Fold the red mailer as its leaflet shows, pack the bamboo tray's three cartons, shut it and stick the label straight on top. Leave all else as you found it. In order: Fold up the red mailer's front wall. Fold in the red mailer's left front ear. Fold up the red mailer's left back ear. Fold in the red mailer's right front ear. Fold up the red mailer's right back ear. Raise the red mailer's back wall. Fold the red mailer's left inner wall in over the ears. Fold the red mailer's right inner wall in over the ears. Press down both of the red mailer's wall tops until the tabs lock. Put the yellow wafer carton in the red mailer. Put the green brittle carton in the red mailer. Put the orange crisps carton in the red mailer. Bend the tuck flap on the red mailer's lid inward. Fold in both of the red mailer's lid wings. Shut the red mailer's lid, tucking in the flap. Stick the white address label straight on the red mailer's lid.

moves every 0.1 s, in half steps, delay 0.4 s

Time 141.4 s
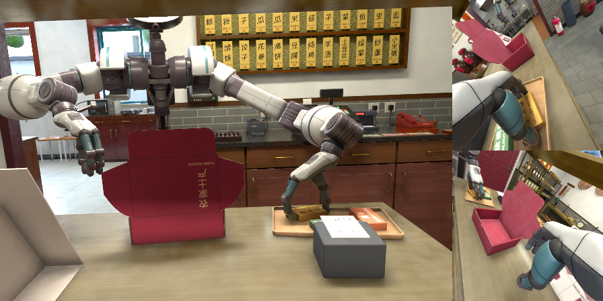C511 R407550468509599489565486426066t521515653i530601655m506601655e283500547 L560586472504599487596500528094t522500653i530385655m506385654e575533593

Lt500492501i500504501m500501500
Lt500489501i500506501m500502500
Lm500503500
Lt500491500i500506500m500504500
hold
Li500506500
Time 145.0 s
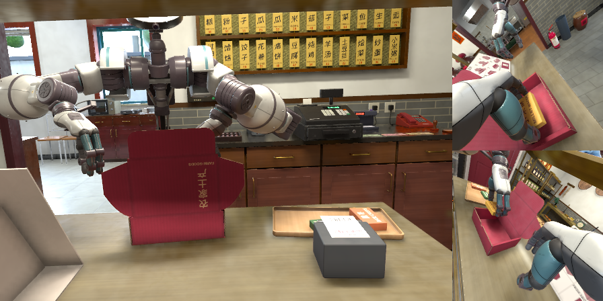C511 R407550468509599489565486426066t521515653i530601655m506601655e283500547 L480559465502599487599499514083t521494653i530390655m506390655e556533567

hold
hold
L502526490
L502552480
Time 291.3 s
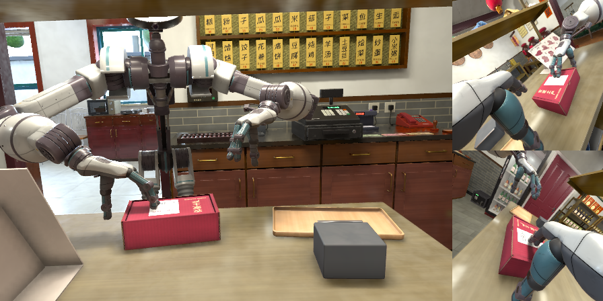C511 R435576457526596496595474486119t521487652i530630654m506633653e309523531 L516549483483594470547534581119t521514652i530371654m506370655e589521620

R496520518
R500520500
R503520496
R500514498
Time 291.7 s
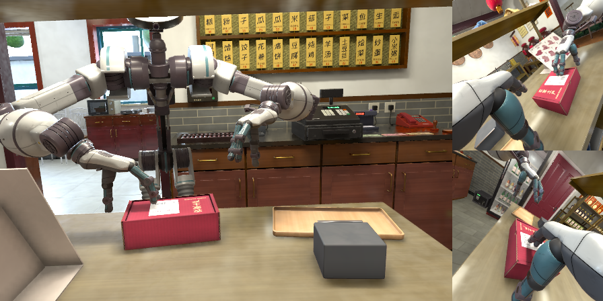C511 R435574464524597496596475485119t521487652i530630654m506630655e305521532 L516549482483594470547534581119t521514652i530371654m506370655e589521620

R500508500m500499501
R500488500
R498464500m500498502
R484434497m500499501
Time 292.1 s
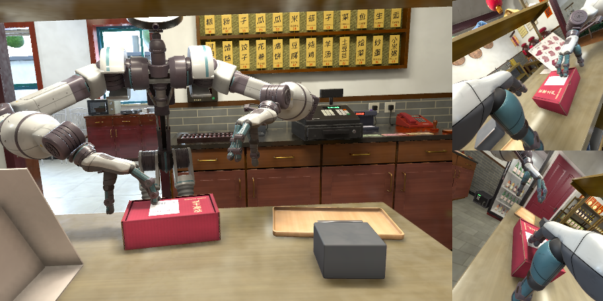C511 R434576466525597496596474486119t521487652i530630654m506631653e304522534 L516549483483594470547534581119t521514652i530371654m506370655e589522620

R467418501e474456505
R453422501
R443438499m500500499
R435454497
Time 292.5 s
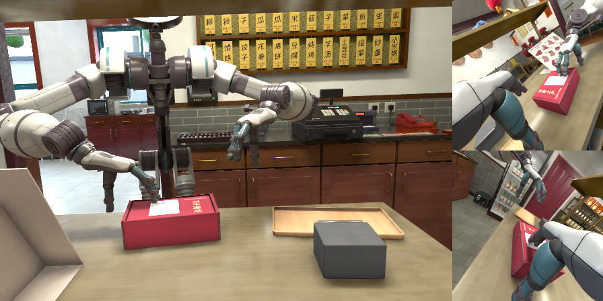C511 R434575467525597496596475486119t521487652i530630654m506631654e303521534 L516549483483594470547534581119t521514652i530371654m506370655e589522620

R426458493
R414468492e454472537
R411480494e455474538
R442490496
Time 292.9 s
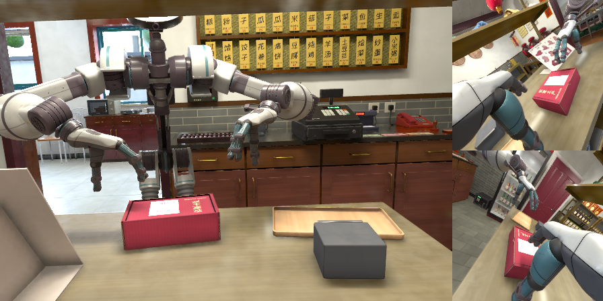C511 R425558467524597496596475486119t521487652i530630654m506630655e297513536 L516549483483594470547534581119t521514652i530371654m506370655e589521620

R478498498
hold
hold
hold
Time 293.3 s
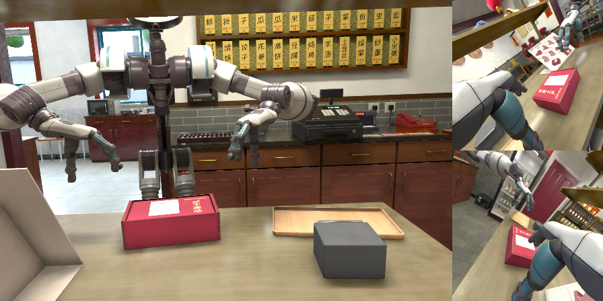C511 R408551465525597496596475485119t521487652i530630654m506630654e287507544 L516549483483594470547534581119t521514652i530371654m506370655e589521620

hold
L498498502
L498498502
hold
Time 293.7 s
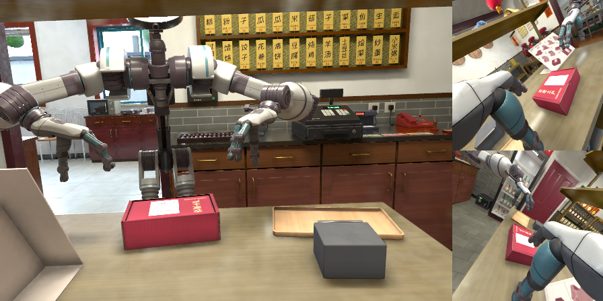C511 R405551465525597497596475486119t521487652i530630654m506630654e286507545 L516549482483594470547534581119t521514652i530371654m506370655e589522620

hold
hold
hold
hold
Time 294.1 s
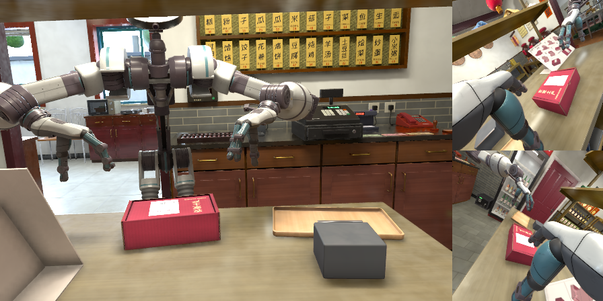C511 R405551465524597497596475486119t521487652i530630654m506630654e286507545 L516549483483594470547534581119t521514652i530371654m506370655e589521620

hold
hold
hold
hold
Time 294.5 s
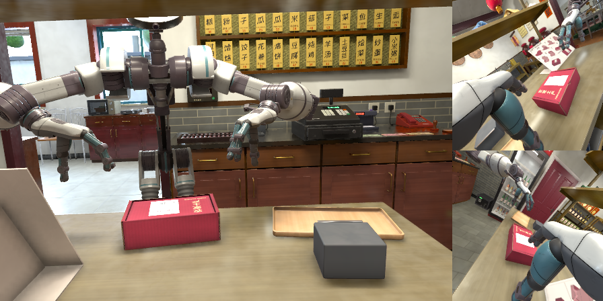C511 R405551465524597497596475485119t521487652i530630654m506630654e286507545 L516549483483594470547534581119t521514652i530371654m506370655e589521620

hold
hold
hold
hold
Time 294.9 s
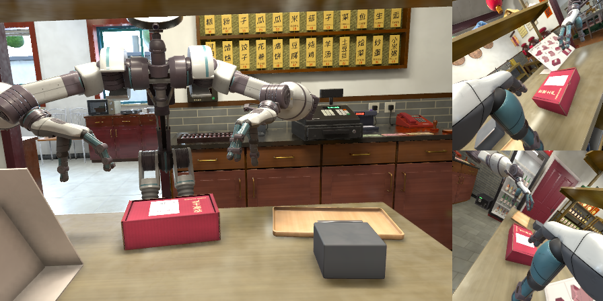C511 R405551465524597497596475485119t521487652i530630654m506630654e286507545 L516549483483594470547534581119t521514652i530371654m506370655e589521620

done
